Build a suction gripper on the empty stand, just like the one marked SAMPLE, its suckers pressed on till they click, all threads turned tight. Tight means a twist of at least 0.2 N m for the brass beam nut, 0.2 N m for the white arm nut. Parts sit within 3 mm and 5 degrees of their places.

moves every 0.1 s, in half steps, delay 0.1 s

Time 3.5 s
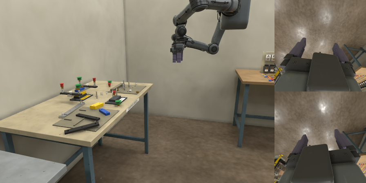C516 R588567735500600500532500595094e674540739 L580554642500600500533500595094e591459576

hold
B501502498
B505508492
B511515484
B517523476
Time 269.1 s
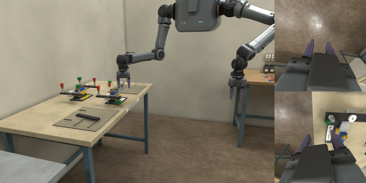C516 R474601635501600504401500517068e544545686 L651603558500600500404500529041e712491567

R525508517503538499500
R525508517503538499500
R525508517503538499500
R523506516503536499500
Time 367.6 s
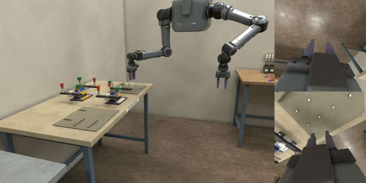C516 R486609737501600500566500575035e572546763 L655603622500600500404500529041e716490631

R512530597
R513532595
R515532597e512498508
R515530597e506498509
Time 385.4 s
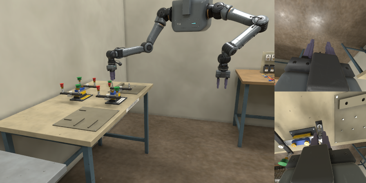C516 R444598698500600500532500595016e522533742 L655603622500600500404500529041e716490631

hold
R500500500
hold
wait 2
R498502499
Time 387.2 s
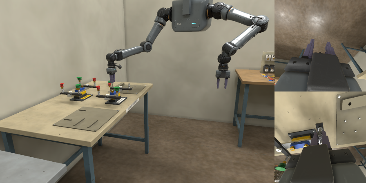C516 R443605698500600500532500595016e520532742 L655603622500600500404500529041e716490631

R500512500
R500510500
R500510500
R500510500
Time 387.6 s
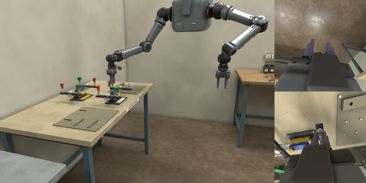C516 R443607698500600500532500595016e519531741 L655603622500600500404500529041e716490631

R500512500
R500512500
R501510498
R501510498e489494502
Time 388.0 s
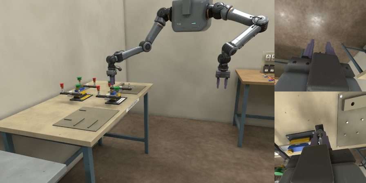C516 R443610698500600500532500595016e518531741 L655603622500600500404500529041e716490631

R500510500e491494503
hold
hold
hold
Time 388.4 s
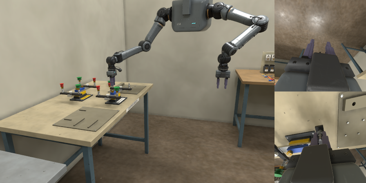C516 R443611698500600500532500595016e517530742 L655603622500600500404500529041e716490631

R500500500500500500512
hold
hold
hold
hold
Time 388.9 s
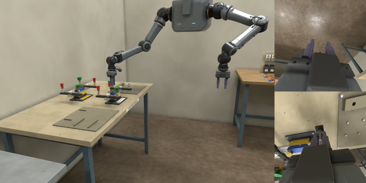C516 R443611698500600500532500595027e517530742 L655603622500600500404500529041e716490631

hold
R500498500
R500484500
R502464501
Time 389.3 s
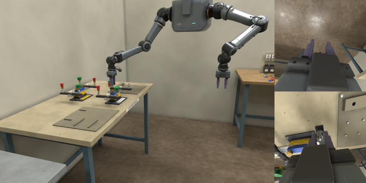C516 R443610698500600500532500595028e518530742 L655603622500600500404500529041e716490631

R499446504
R497436512501500498539
R493434532
R487440552
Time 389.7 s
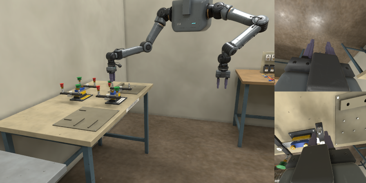C516 R442598700500600500532500595028e521533743 L655603622500600500404500529041e716490631

R484458574
R479476592
R478488601
R479496604500500500500
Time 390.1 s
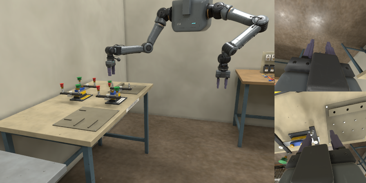C516 R439590717500600500532500595067e523535749 L655603622500600500404500529041e716490631

R480498602
R479496604
R477494603
R477496603
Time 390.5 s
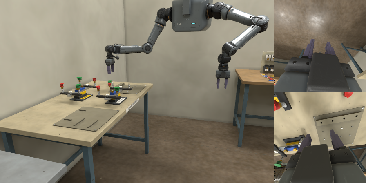C516 R434589740500600500532500595067e522536756 L655603622500600500404500529041e716490631

R478498601
R478496601
R479496604
R479496604
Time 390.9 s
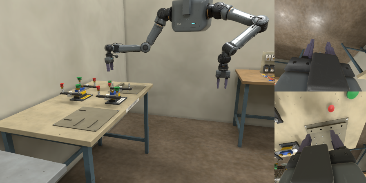C516 R430588763500600500532500595067e518534764 L655603622500600500404500529041e716490631

R478496601
R478496601
R478496601500500500500
R480496595
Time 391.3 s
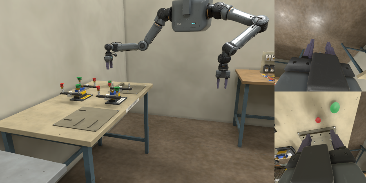C516 R425587788500600500532500595067e512528774 L655603622500600500404500529041e716490631

R482496582
R487496566
R490496547e482474534
R493498532e486480524
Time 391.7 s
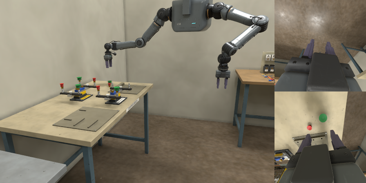C516 R422586802500600499532500595067e507522783 L655603622500600500404500529041e716490631

R495500518
hold
hold
hold
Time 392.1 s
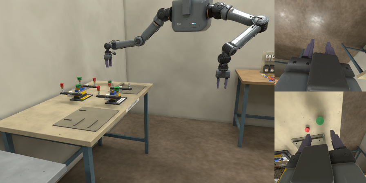C516 R421586805500600500532500595067e506520785 L655603622500600500404500529041e716490631

hold
R500504500 L500506500
R500516500e501518498 L500516500e500516500
R500530500e501534498 L500530500e500532500
R503542499e500542500 L500540500e500540500
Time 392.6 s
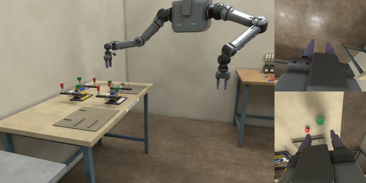C516 R421590805500600500532500595067e506524784 L655607622500600500404500529041e715494631

R500548500e501540503 L500548500e497544501
R500548500e499540502 L499550502e497546501
R500542500e500540500 L500544500e500542500
R500540500e500540500 L500538500e500540500
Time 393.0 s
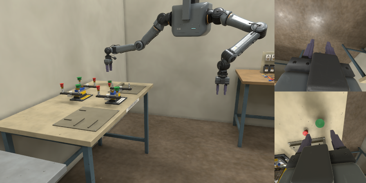C516 R421600806500600500532500595067e506533785 L655617622500600500404500529041e715504631

R500540500e500540500 L500538500e500540500
R500540500e500540500 L500540500e500540500
R500538500e500540500 L500540500e500540500
R500538500e500540500 L500538500e500538500
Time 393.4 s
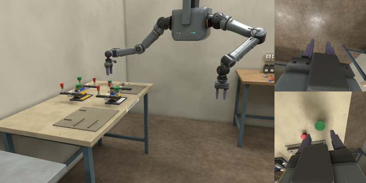C516 R421609805500600500532500595067e506542785 L655626622500600500404500529041e715513631

R500540500e500540500 L500538500e500538500
R500542500e500540500 L500540500e500540500
R500538500e500540500 L500540500e500540500
R500534500e500540500 L500536500e502538501
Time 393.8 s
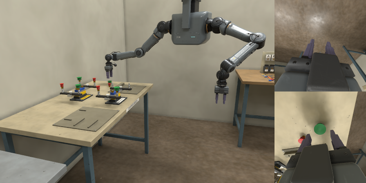C516 R422618805500600500532500595067e506551785 L655635622500600500404500529041e715521631

R498528499e501542498 L500528500e503534499
R500518500e499530497 L500518500e503522499
R500506500
hold
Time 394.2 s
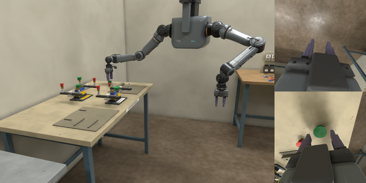C516 R421622805500600500532500595067e506557784 L655639622500600500404500529041e716526631

hold
hold
hold
R497516501
R494532501 L500500500
